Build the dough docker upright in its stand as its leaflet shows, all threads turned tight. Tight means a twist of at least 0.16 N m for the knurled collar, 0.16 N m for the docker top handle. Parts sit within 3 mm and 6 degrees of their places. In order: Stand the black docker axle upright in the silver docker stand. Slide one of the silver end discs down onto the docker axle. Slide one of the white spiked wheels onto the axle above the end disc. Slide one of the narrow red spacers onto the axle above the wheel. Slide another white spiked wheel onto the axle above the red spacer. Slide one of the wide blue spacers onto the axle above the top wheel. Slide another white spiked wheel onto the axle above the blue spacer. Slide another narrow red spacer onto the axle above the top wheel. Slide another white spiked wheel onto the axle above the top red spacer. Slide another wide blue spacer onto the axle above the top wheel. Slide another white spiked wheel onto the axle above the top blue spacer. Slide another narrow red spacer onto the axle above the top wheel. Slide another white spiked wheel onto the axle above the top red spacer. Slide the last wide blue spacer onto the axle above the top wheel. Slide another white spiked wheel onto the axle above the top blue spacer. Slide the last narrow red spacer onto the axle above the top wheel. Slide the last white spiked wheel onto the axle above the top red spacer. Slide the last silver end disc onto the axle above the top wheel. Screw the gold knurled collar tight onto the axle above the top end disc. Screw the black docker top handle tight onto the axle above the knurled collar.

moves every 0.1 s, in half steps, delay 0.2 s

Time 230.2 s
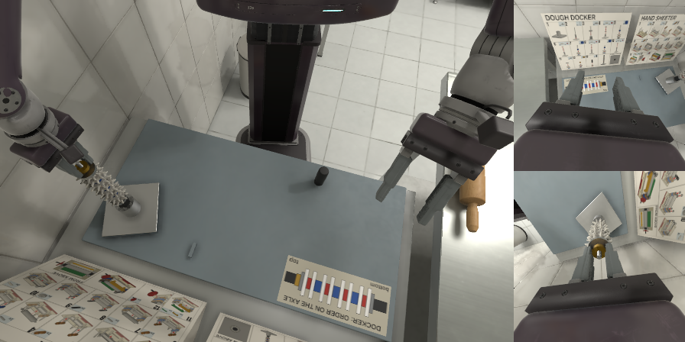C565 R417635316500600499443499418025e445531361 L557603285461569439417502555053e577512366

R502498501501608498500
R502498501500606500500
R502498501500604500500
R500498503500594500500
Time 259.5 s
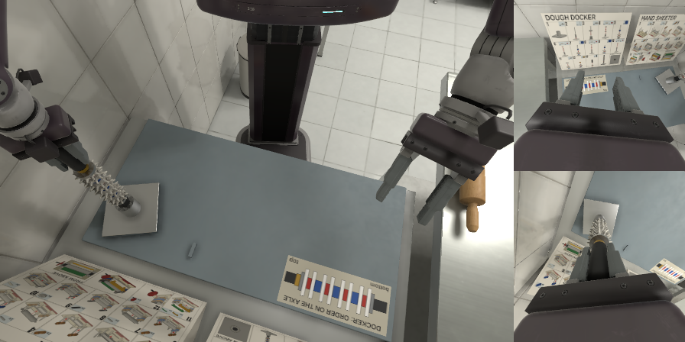C565 R417630317500600501598500520030e444526360 L557603285461569439417501555053e577512366

R500498503500608503500
R500498503500608503500
R500498503500606503500
R500498503500608503500
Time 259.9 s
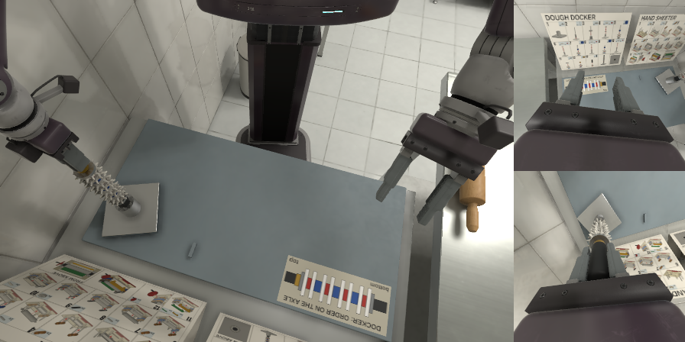C565 R417630317501600501581500441030e444526360 L557603285461569439417501555053e577512366

R500498503500608503500
R500498503500606503500
R500498503502608501500
R502498504502608501500
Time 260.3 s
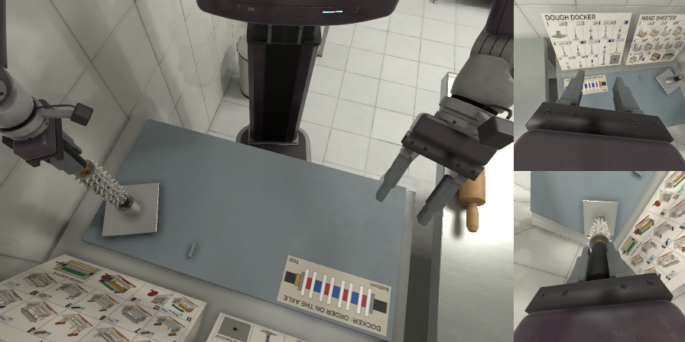C565 R417630317500600500511500401030e444526360 L557603285461569439417501555053e577512366

R502498504502608501500
R503498503500606500500
R502498501500608500500
R500498503500608500500
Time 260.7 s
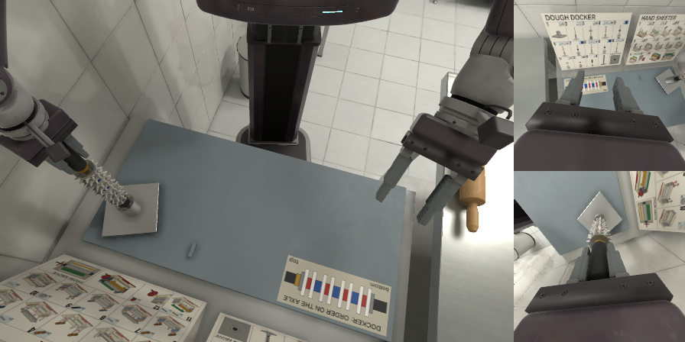C565 R417630317500600500434500425030e444526361 L557603285461569439417501555053e577512366

R500498503499608502500
R503498503500606503500
R502498501502594501500
R500498503500558500500
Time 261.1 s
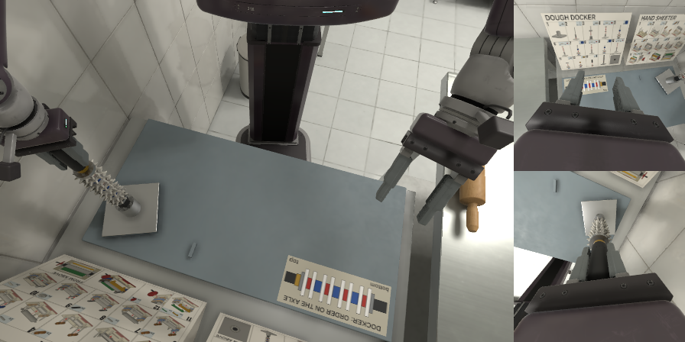C565 R417630317501600500400501498030e444526360 L557603285461569439417501555053e577512366

hold
hold
hold
R502498501500500503511
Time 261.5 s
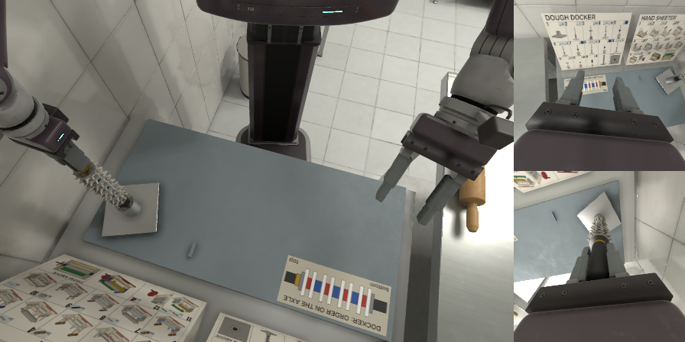C565 R417630317501600500405501533030e444526361 L557603285461569439417501555053e577512366

hold
R500498503500500500500
hold
R500498503500476500500
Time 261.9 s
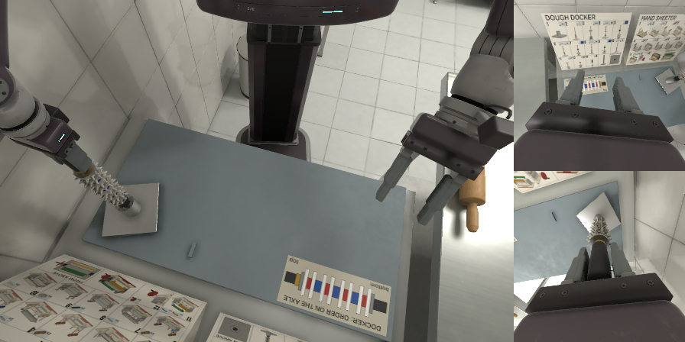C565 R417630317500600500406500533041e444526360 L557603285461569439417501555053e577512366

R502498501500432500500
R503496503500402500500
R503496503500392500500
R502498501500392500500
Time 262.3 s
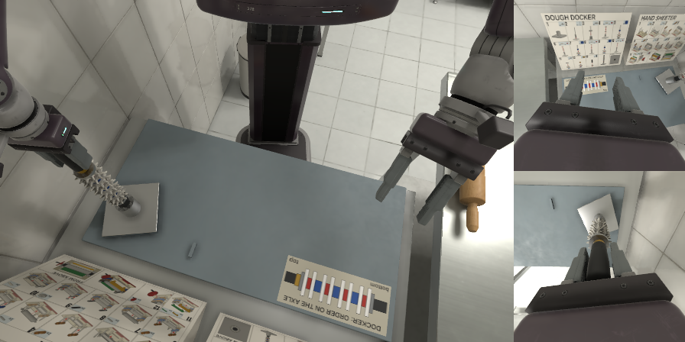C565 R417630317500600500401500489041e444526360 L557603285461569439417501555053e577512366

R500498503500394500500
R500498503500394500500
R502498501501394498500
R503498503501392498500
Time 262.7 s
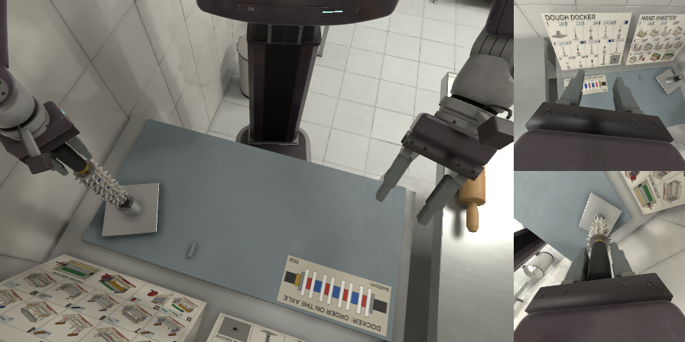C565 R416630317500600500441500419041e444526360 L557603285461569439417501555053e577512366

R502498504500394500500
R500498503500392500500
R502498501501392498500
R502498501501394498500
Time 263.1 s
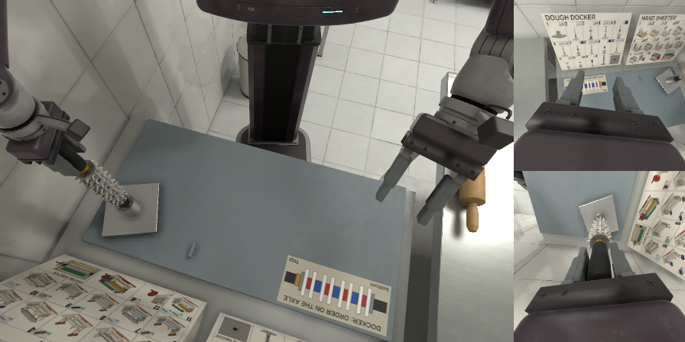C565 R416630317500600501530501405041e444526360 L557603285461569439417501555053e577512366

R500498503500394500500
R502498504500394500500
R503496503500394500500
R502496501500392500500
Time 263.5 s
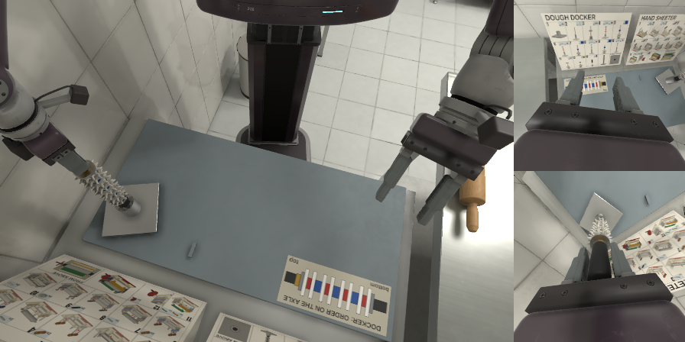C565 R416630317500600501585501448041e444526360 L557603285461569439417501555053e577512366

R500498503501394498500
R500500503501394498500
R502498501500392500500
R502498501500392500500
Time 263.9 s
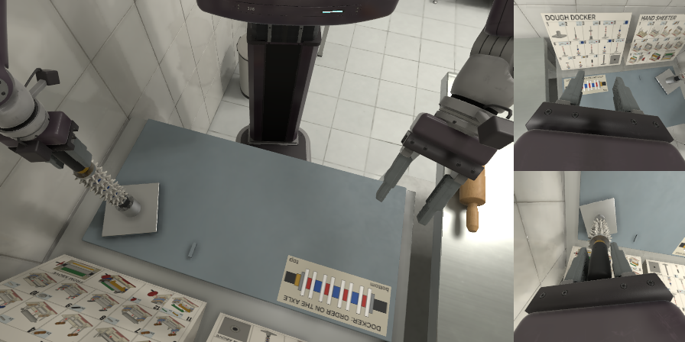C565 R416630317500600501596500527041e444526360 L557603285461569439417501555053e577512366

R503498503500394500500
R503498503500394500500
R500496503500396500500
R500496503500394500500
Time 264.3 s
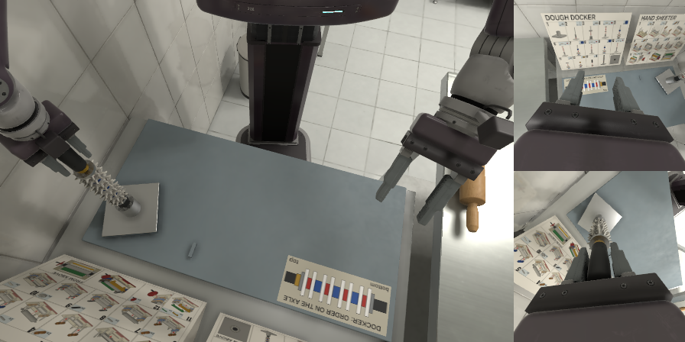C565 R417630317500600500545500589041e444526360 L557603285461569439417501555053e577512366

R502498501500394500500
R503498503500394500500
R503498503500394500500
R502498501500418500483
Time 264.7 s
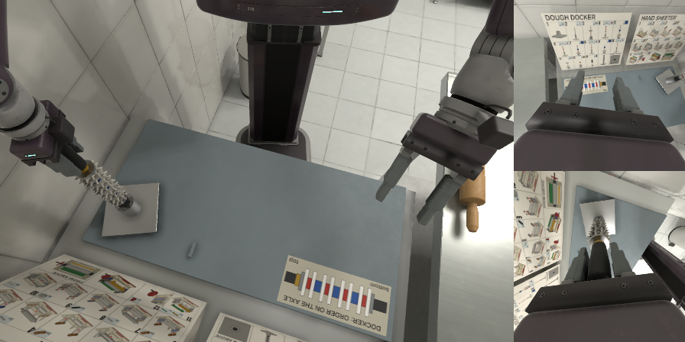C565 R417630317499600500465500594041e444525360 L557603285461569439417501555053e577512366

R500498503500462500500
hold
hold
hold
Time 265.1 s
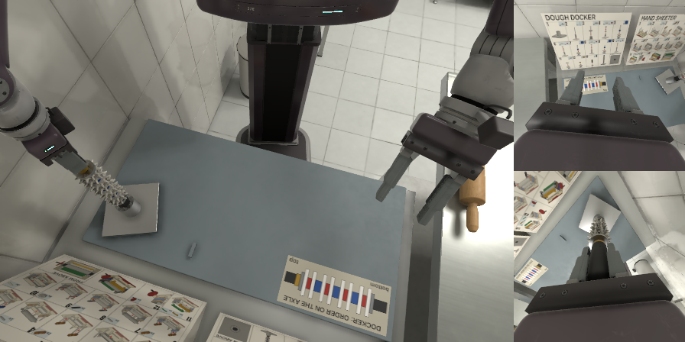C565 R417630317499600500433500574030e444525360 L557603285461569439417501555053e577512366

hold
R502498501500546500500
R502498501500592500500
R502498501499606502500
R500498503499606502500
R500498503499608502500
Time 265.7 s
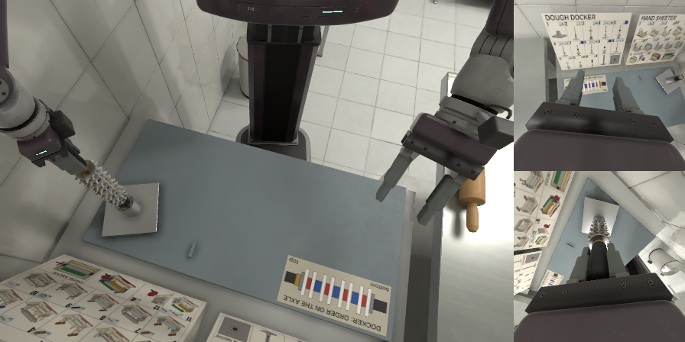C565 R417630317500600500472500596030e444525360 L557603285461569439417501555053e577512366

R502498501499608502500
R502498501499608502500
R500498503499606502500
R500498503499606502500
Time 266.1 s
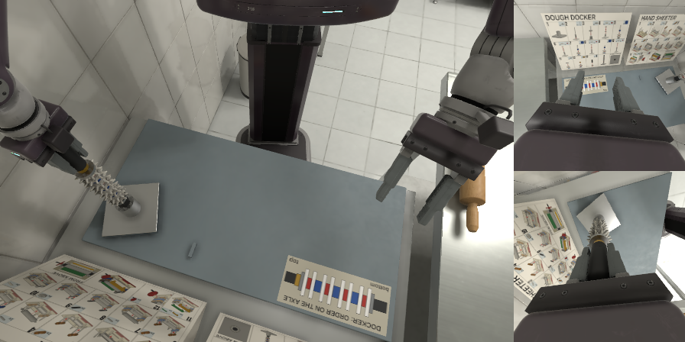C565 R417630317500600501552500585030e444526360 L557603285461569439417501555053e577512366

R500498503499608502500
R500498503500608503500
R500498503500608503500
R502498501500608503500
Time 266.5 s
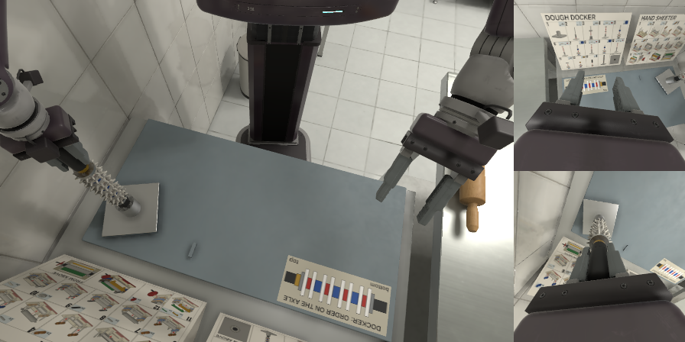C565 R417630317500600501600500509030e444526360 L557603285461569439417501555053e577512366

R500498503500608503500
R500498503500608503500
R500498503500608503500
R500498503500608503500
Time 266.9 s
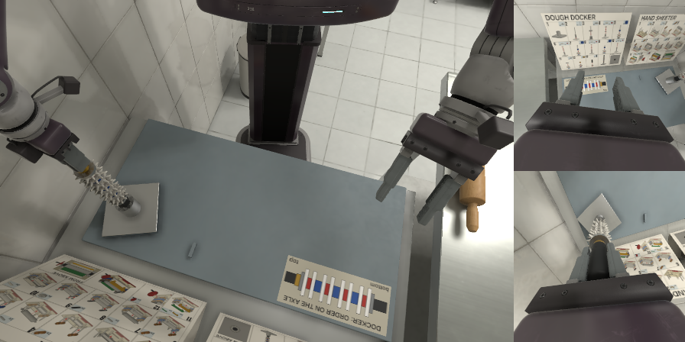C565 R417630317501600501580500441030e444526360 L557603285461569439417501555053e577512366

R500498503500606503500
R500498503500608503500
R500498503502608501500
R502498504502608501500
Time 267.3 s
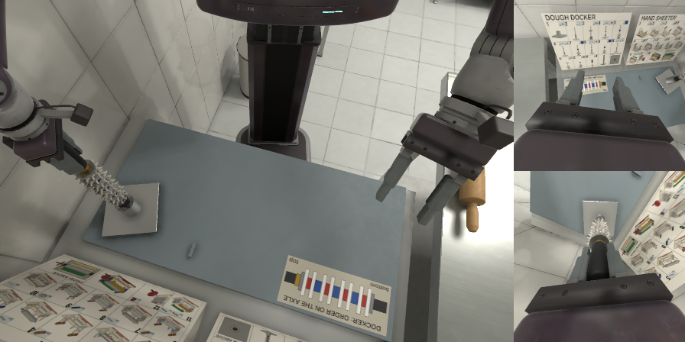C565 R417630317501600500511500401030e444526360 L557603285461569439417501555053e577512366

R502498504502610501500
R503498503502608501500
R503498503502608501500
R502498504500608500500
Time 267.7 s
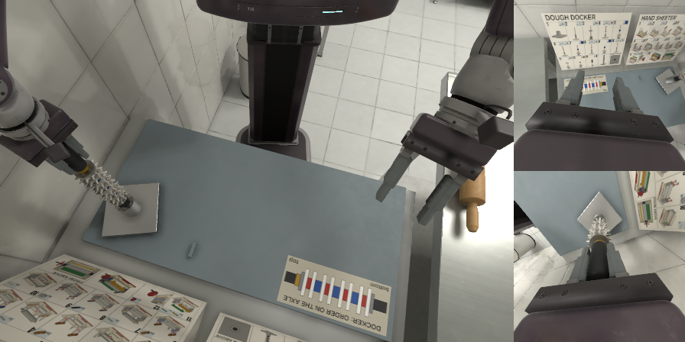C565 R417630317500600500426500433030e444526360 L557603285461569439417501555053e577512366

R500498503500606500500
R502498501500602500500
R502498501500592500500
R502498501500558500500
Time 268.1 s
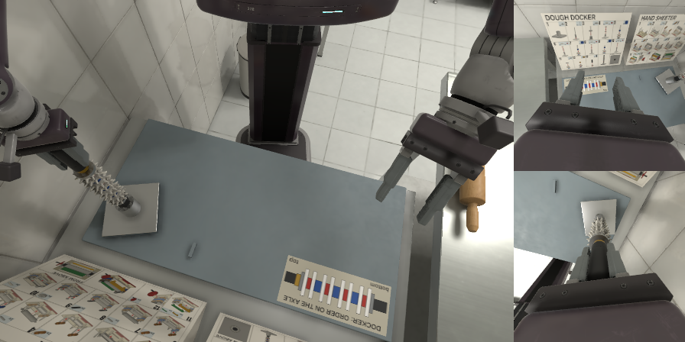C565 R417630317500600500400500498030e444526360 L557603285461569439417501555053e577512366

hold
hold
hold
R500498503500500500511
